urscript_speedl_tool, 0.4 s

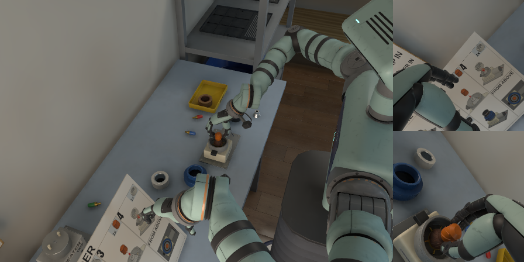R 44 892 825, 1 100 -1, -99 1 17, 27, tips 13 20 105, 20 60 105, 5 59 105. L -83 681 369, 0 100 0, 93 0 -37, 81, tips 13 10 103, 18 -89 104, 3 -90 105. Base. Camera 990, -3 73 69, 100 4 0

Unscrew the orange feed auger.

speedl(in_tool([0.005, 0.003, -0.002, -0.02, 0.00, 1.48]), a=5) # right
rq_move(214) # right
set_thumb([0.000, 0.014, 0.000]) # right
set_index([0.000, -0.011, 0.000]) # right
set_middle([0.000, -0.014, 0.000]) # right
speedl(in_tool([-0.003, -0.001, 0.001, 0.00, 0.00, 0.00]), a=5) # left
rq_move(0) # left
set_thumb([0.000, 0.000, 0.000]) # left
set_index([0.000, 0.000, 0.000]) # left
set_middle([0.000, 0.000, 0.000]) # left
set_base([0.000, 0.000, 0.000])
